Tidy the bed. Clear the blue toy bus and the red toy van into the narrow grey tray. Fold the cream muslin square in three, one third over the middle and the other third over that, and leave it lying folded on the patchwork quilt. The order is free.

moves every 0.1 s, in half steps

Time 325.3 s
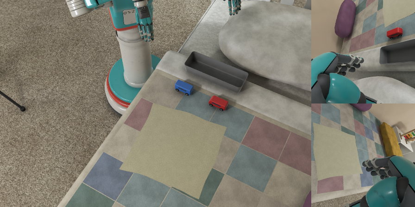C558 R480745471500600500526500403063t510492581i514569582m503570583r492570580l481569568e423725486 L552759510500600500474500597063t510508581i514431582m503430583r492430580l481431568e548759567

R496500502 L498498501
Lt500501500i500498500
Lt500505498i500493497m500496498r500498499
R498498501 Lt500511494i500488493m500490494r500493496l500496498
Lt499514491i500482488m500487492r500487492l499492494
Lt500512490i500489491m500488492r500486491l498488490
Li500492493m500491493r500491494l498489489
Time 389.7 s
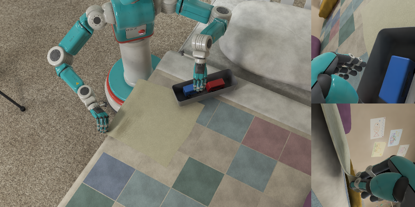C558 R435822418513560421566436461000t512529583i515533583m502531584r492529580l482530572e386805494 L521807458500600500517500599063t510525570i513441583m503440583r492440580l482439571e548786522

L460500489500562500500t500496504i500501500m500501500r500505500l500505501
L460500489500562500500t500483510i500507499m500503499r500503500l500505500
L460498489500560500500t500495505i500503500m500504500r500503500l500504500
L462498488500560500500t500492504m500505500
L462498488500562500500t500490504
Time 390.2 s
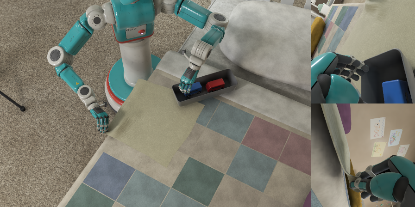C558 R435822418513560421566436461000t512529583i515533583m502531584r492529580l482530572e386805494 L511807455500600500566500575057t510516578i513449583m503449583r492448580l482447572e543788514

L462498488500562500500t500490504
L463500490498560501500t500492503
L468500492498550501500t500490501
L476498495500538500500
L487498499500522500500t500488500
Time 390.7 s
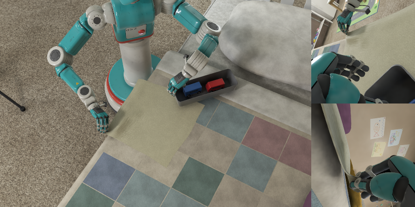C558 R435822418513560421566436461000t512529583i515533583m502531584r492529580l482530572e386805494 L502807452500600500593500536040t510500582i513449583m503449583r492449580l482448572e535787504

Lt500489500
Lt501484499i500509498m500505499
Lt500497500i501500500m500501500
Lt500500499m500499500
Lt500503500i500496501
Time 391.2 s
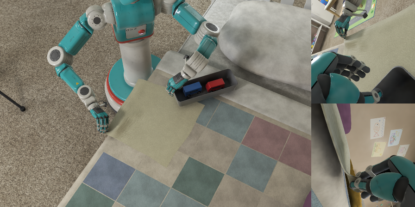C558 R435822418513560421566436461000t512529583i515533583m502531584r492529580l482530572e386805494 L501807452499600500595501533027t510488582i514451583m503451582r492449580l482448572e534787503

Ri494473481 Lt500501500
L502500504
hold
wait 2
L502510504
L502522504
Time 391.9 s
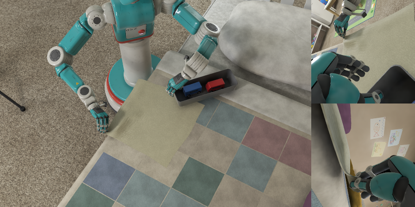C558 R435822418513560421566436461000t512529583i515534583m502531584r492529580l482530572e386805494 L502808452499600500595501533029t510489582i514450583m503449582r492449580l482448572e534788504

L502532504
L502538504
L503534503e499510503
L502526504
L502512504
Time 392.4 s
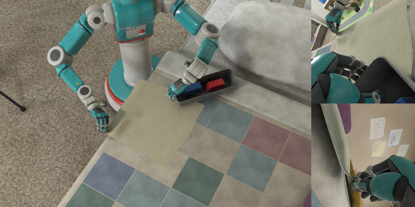C558 R435822418513560421566436461000t512529583i515534583m502531584r492529580l482530572e386805494 L502817452499600500595500533029t510489582i514450583m503449582r492449580l482448572e535791505

hold
hold
L499498503
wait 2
Lt500495500i500506500m500505500r500505500l500505500
hold
Lt500495500i500507499m500505500r500505500l500504500
Lt500496500i500507499m500505500r500505500l500505500
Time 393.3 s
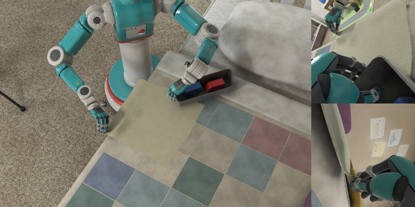C558 R435822418513560421566436461000t512529583i515534583m502531584r492529580l482530572e386805494 L502817452499600500595501533019t510484582i514456583m503454582r492454580l482452572e535792505

Lt500496500i500506500m500505500r500505500l500505500
Lt500496500m500505500r500505500l500505500
Lt500496500i500499500m500505500r500505500l500505500
Lt500496500m500505500r500505500l500506500
Lt500496500m500505500r500505500l500506500
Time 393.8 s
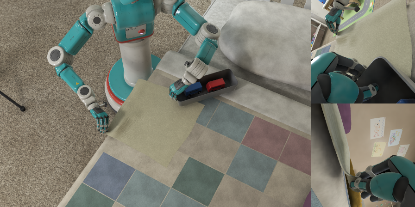C558 R435822418513560421566436461000t512529583i515534583m502531584r492529580l482530572e386805494 L502817452499600500595501533008t510479582i514459583m503461583r492461581l481460572e535792505

Lt500495500m500505500r500506500l500506500
Lt500495500m500505500r500505500
Ll501501500
Lt501488495i500506498m500503498r501503499l501502499
Ri494473481 Lt503477488i500512496m500505496r501504498
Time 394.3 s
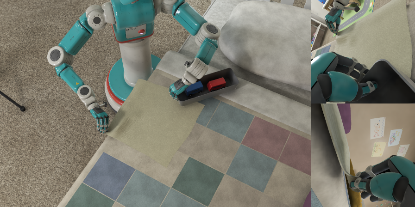C558 R435822418513560421566436461000t512529583i515534583m502531584r492529580l482530572e386805494 L502817452499600500595501533003t510475583i514460582m503466583r491466581l481465573e535792505

Lt505471480i499515493m501508494r501505497l501503499
Lt504473482i499510495m501509494r501507497
Lt503474483i498512494m501511494r501506497
Lt502475484
hold
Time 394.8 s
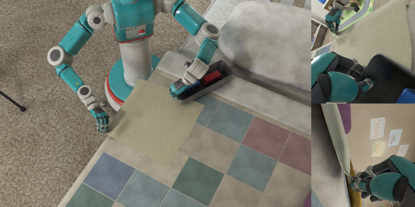C558 R435822418513560421566436461000t512529583i515534583m502531584r492529580l482530572e386805494 L502817452499600500595501532000t511472581i514464581m502466582r492467580l482467572e535792505

Li499513493
L499496503
L499490503
L500486509499502498500
L496486520499508498500
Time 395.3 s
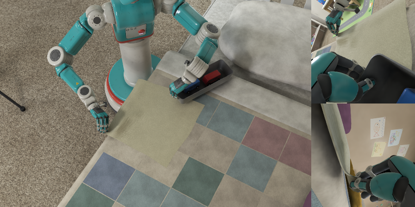C558 R435822418513560421566436461000t512529583i515534583m502531584r492529580l482530572e386805494 L502815453500600500595500531000t511472581i512464581m502466583r492468580l482467572e535791505

L493488529500514500500
L491492539500518500500
L491498548500522500500t502475484i501513493r500503499
L491500552500524500500
L493498553500526500500
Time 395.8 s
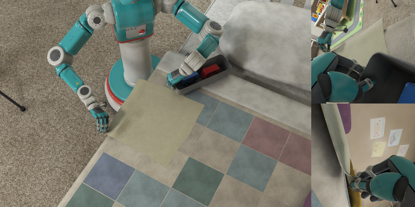C558 R435822418513560421566436461000t512529583i515534583m502531584r492529580l482530572e386805494 L500814464500600500599500513000t511472581i513463581m502467582r492469580l482467572e539792510

L495498557501526502500
L499498557500526500500
L501500556500526500500
L505498555500528500500t500475485i500515493
L508498553500526500500
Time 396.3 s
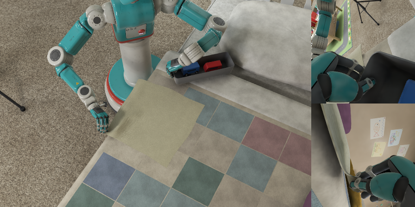C558 R435822418513560421566436461000t512529583i515534583m502531584r492529580l482530572e386805494 L501814478500600500599500488000t511472581i513463582m502467582r492470580l482467572e543793516

L511498545500522500500
L510500537500518500500
L507498525500512500500
L503498512500506500500
Li499516491r500501500
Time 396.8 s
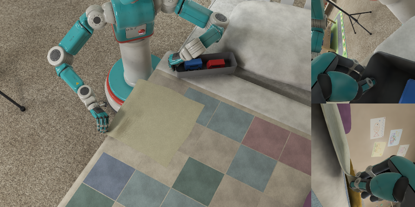C558 R435822418513560421566436461000t512529583i515534583m502531584r492529580l482530572e386805494 L502814485500600499597500477000t511472581i514463582m502467582r492470580l482467572e545793521

hold
Lt499476484r500500501
L501500502500502500500t499475484r500498501
L504500505500508500500r501501499
L507498506500516500500
L510498507500522500500
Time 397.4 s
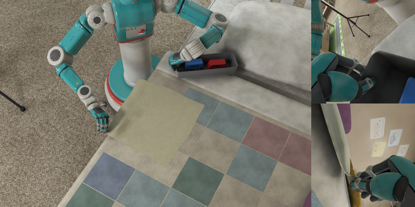C558 R435822418513560421566436461000t512529583i515534583m502531584r492529580l482530572e386805494 L503814485500600500596500471000t512472581i514463582m502468582r492470580l482467572e545793520

L512498508500526500500t498476484m501508495r500502499
L513498510500528500500
L513498510500530500500m501507496e499492492
L513498510500530500500m499506497e499492492
L515498509500528500500
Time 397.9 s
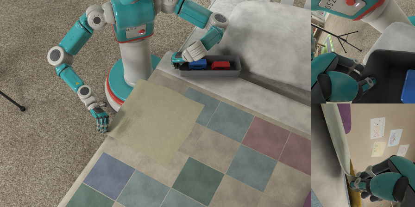C558 R435822418513560421566436461000t512529583i515534583m502531584r492529580l482530572e386805494 L507814487499600500585500448000t512471581i514462582m502468582r492472579l482467572e545792519

L514500507500528500500t496477485i499517490m502507496
L512500508500528500500e499488492
L510498509500524500500e499486494
L508498508500518500500e500488496
L504498505500510500500t495477486i500518490e498496495
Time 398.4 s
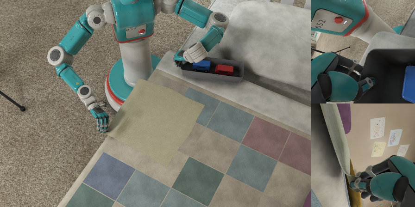C558 R435822418513560421566436461000t512529583i515534583m502531584r492529580l482530572e386805494 L510814488499600500572501431000t512471581i513462582m502469582r492472579l482467572e545790518

hold
hold
hold
L503500507499506498500
L510500513499514498500
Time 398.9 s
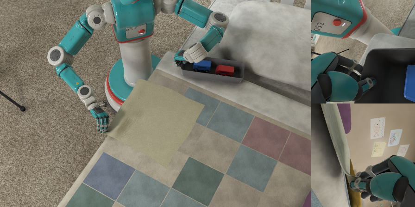C558 R435822418513560421566436461000t512529583i515534583m502531584r492529580l482530572e386805494 L510814489500600500570500429000t512472581i513462582m502469582r492472579l482467572e545789518

L514498518500520500500e505488506
L518498520498522501500e509478509
L519498522498522501500e507484510
L518500520500522500500e506486508
L514502518500518500500e505486506
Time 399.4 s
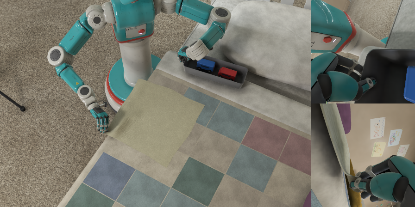C558 R435822418513560421566436461000t512529583i515534583m502531584r492529580l482530572e386805494 L515814494500600500555500417000t512472581i513462582m502469582r492472579l482467572e547785521

L510506513500514500500
L506506508t495476485i499519489
L502506505
L499504503
hold
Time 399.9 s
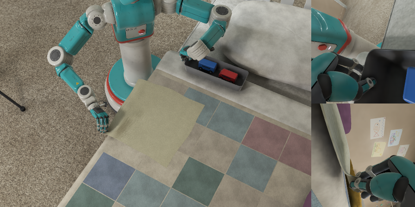C558 R435822418513560421566436461000t512529583i515534583m502531584r492529580l482530572e386805494 L516816495500600500550500413000t512472581i514463582m502469582r492472579l482467572e548785522

Ri494473481
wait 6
Lt496487493i499510495m501503498
Lt501500500i500501500m500501500
Lt500502500i501498500m500498500r500498500l500498500
Lt500504500i501496500m499496499r500495500l500496500
Lt498510500i501489500m499485500r499484502l499488501
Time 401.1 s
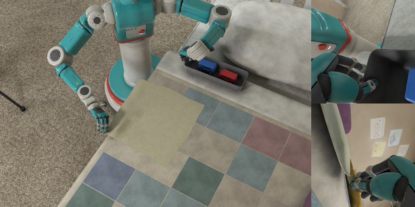C558 R435822418513560421566436461000t512529583i515534583m502531584r492529580l482530572e386805494 L516816495500600500550500413003t512475582i514459582m501465582r492468579l482465572e548785522

Lt498513500i500485500m500487500r499483502l499487501
Lt498509501i500491501m500490501r499489501
Lt499505500i500500501m502495500r500493500l500493500
hold
Lm501499500
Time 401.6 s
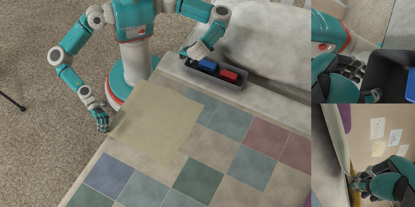C558 R435822418513560421566436461000t512529583i515534583m502531584r492529580l482530572e386805494 L516816495500600500550500413025t510486582i514451583m502452582r491452580l481451573e548785522

hold
hold
L498484501t499503500i500497499m500497500r500497500l501496500
L498468501e500478496
L499454503i500498500r500497500e499468494
L494450501500498500500t500501500e496470491
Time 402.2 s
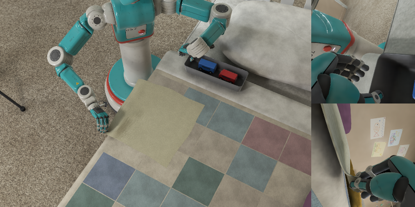C558 R435822418513560421566436461000t512529583i515534583m502531584r492529580l482530572e386806494 L516810495500600500550500413030t510489582i514449582m502449582r491449580l482447573e548781522

L469458490499490498500e486472473
L439470477497482499500
L417484467497474497500
L409494462497470497500
L406502461495470498500
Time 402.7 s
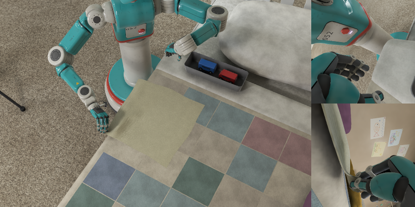C558 R435822418513560421566436461000t512529583i515534583m502531584r492529580l482530572e386805494 L500804488502600498564497424030t510489582i514449583m502449582r491448580l482447573e542777512

L406508461494470501500
L409516462496472511500
L411526463496476520500
L415532461494476525500e463526466
L419534462493478523500
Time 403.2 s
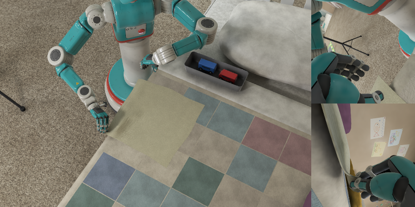C558 R435823418513560421566436461000t512529583i515534583m502531584r492529580l482530572e386805494 L476809478492600494581503441030t510489582i514449583m502449582r491448580l482447573e531780501

L432528469494482520500
L448520477496486515500
L473512488498492510500
hold
hold
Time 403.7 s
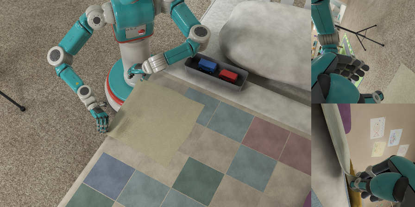C558 R435822418513560421566436461000t512529583i515534583m502531584r492529580l482530572e386805494 L464814472482598491586511450030t510489582i514449583m502449582r491448580l482447573e525785497

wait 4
L503498503
hold
hold
hold
Lt500501500i500499500
Ri494473481 Lt500505501i500494501m501497501r500504499l500501499
Lt500511501i501488501m501491501r501515492l501511498
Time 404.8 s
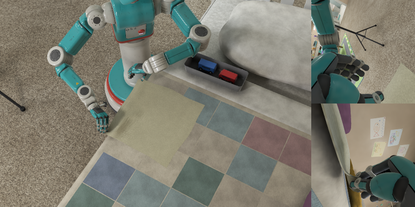C558 R435822418513560421566436461000t512529583i515534583m502531584r492529580l482530572e386805494 L465814472482598490586511450033t510491582i514447583m502448583r491449580l482447572e526785497

Lt500515500i501485500m501485501r501523479l504525488
Lt500513498i501488498m501485499r502519470l504525476
Lm501490499r501510475l501515471
Ll500504481
Ll500499491
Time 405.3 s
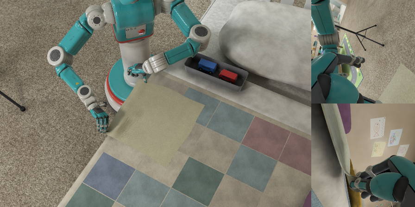C558 R435822418513560421566436461000t512529583i515534583m502531584r492529580l482530572e386805494 L465814472482598490586511450063t510507581i515432583m504431583r493474547l486475543e526785497

Lt500501500r500500496
L500504504t500492501i500510500m500512500l501500498
L501514506t500490501i500511500
L502522505498500496500t500488501i500510500m500511500
L502526504497500493500t501487500i500503500m500504500l500500499
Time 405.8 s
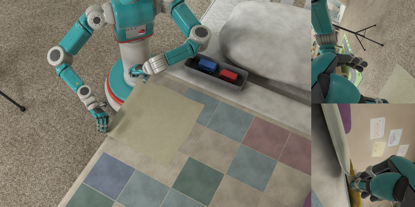C558 R435822418513560421566436461000t512529583i515534583m502531584r492529580l482530572e386805494 L465816473483598490586510450046t510498582i515442583m504442583r493474544l486474539e526786497

L500526504492500486500t500497500i500502500m500502500l500499500
L498522505485500476500t501487499i500508500m500508499
L495518504482500471500t500502500i500501500m500501500e484474488
L495516502482500469500
L495518502481500467500l500501500
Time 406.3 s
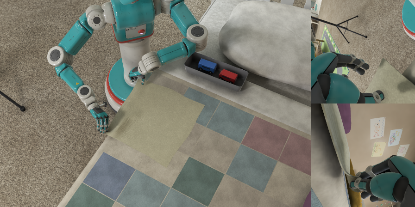C558 R435822418513560421566436461000t512529583i515534583m502531584r492529580l482530572e386805494 L464822473503597478586486450035t510491582i515446583m504446583r493474543l486474539e523782495

L495518504481500467500
L497516503481500467500
L498514501482500469500
L505510498482500469500
L515504493481500467500
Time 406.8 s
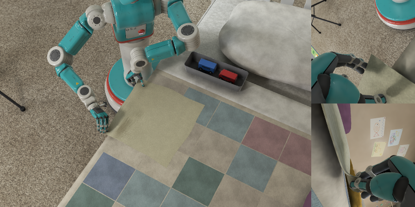C558 R435822418513560421566436461000t512529583i515534583m502531584r492529580l482530572e386805494 L465826472531587462576453455039t510494582i515445583m504445583r493474543l486475539e515777492

L519500494482500471500
L515500495488500477500
L512500497491500484500
hold
hold
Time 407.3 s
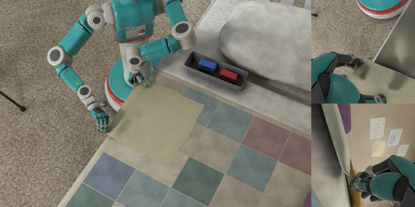C558 R435822418513560421566436461000t512529583i515534583m502531584r492529580l482530572e386805494 L468826470546575453566436461039t510494582i515445583m504445583r493474543l486475539e511774491

L501498502
hold
Lt500496500i500504500m500505500
L499496503
L497494503i500504500m500505500
L497494503t500495500i500505500m500505500
L498492505i500506500m500505500
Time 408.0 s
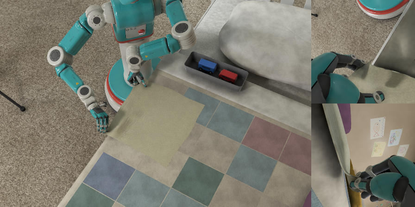C558 R435822418513560421566436461000t512529583i515534583m502531584r492529580l482530572e386805494 L468826470546575453566436461029t510489582i515450583m504451583r493474543l486475539e511773491

L498492505t500495500i500506500m500505500
L497494503t500495500i500506500m500505500
L499494503t500494500i500506500m500505500
L500492504t500494500i500507500m500505500
L498492505t500494499i500502499m500502499
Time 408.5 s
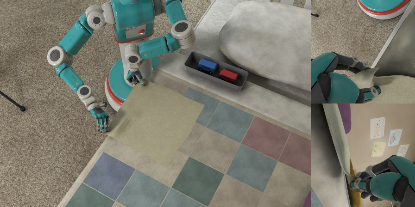C558 R435822418513560421566436461000t512529583i515534583m502531584r492529580l482530572e386805494 L467824471546576453566436461015t510481583i516456584m504457583r493474543l486475539e511772491

L497494503t500494500m500500499
L499494503t500495500
L499492503t500495500
L497492503t499494500
L497494503t499494499
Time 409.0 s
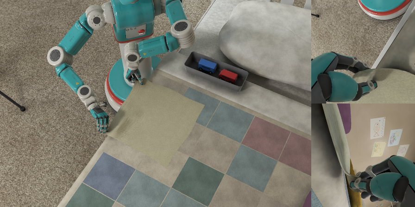C558 R435822418513560421566436461000t512529583i515534583m502531584r492529580l482530572e386805494 L466823471546576453566436461006t510474582i516457583m504457582r493474543l486475539e510772491

L500496504t500494499
hold
Lt500497500
hold
hold
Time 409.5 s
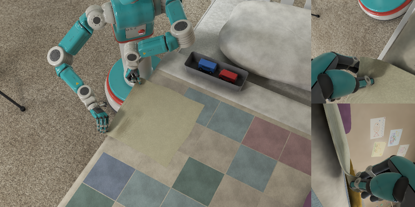C558 R435822418513560421566436461000t512529583i515534583m502531584r492529580l482530572e386805494 L466822471546576453566436461001t510468582i516457583m504457582r493474543l486475539e510771491

Lt502483492i499508498m500508497r500500499l500500499
Ri494473481 Lt506469478i498516493m499516492r500500498l500500498
Lt509462463i497522488m499521487l501500498
Li496522489r500500498
Lr500500498l501500498
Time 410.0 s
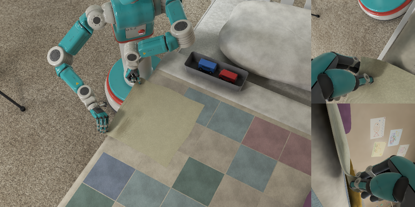C558 R435822418513560421566436461000t512529583i515534583m502531584r492529580l482530572e386805494 L466822471546576453566436461000t510466581i516458583m504458582r494474541l486475537e510771491

hold
Lt509463464m499520488r500500498
Li496523488l500500499
Lr500500498
hold
Lr500499499l500499499
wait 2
Lr500499499
Ll500499499
hold
Lr499499499
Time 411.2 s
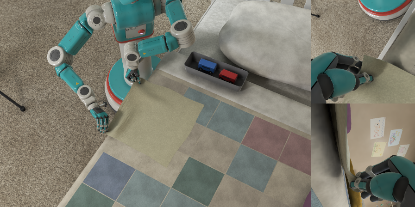C558 R435822418513560421566436461000t512529583i515534583m502531584r492529580l482530572e386805494 L466822471546576453566436461000t511465581i517457583m504460582r494472537l486473534e510771491

R501496502 L501498502
R504484500503500507500 L503486501503500507500
R508470499509500516500 L507472501509500516500
R507456497513502525500 L512458501513500525500
R505448496516502530500 L513448501516500532500e541496514
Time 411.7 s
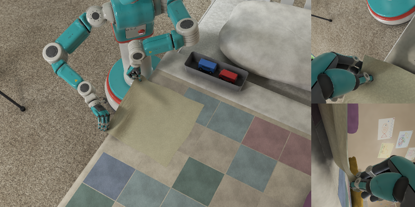C558 R436816417504567426573448457000t512530583i515534583m502532585r492529580l482530572e385795490 L467816471535584459574448457000t511465581i517456583m504460582r493472536l486472533e515771493

R505434496518500531500 L513434499516500532500e538490516
R505420498518500529500 L511420500518500529500e528486514
R504404500514500527500 L505408502515500524500
R503396501512500521500 L502398504512500521500
R501390502510500517500 L500392504508500518500
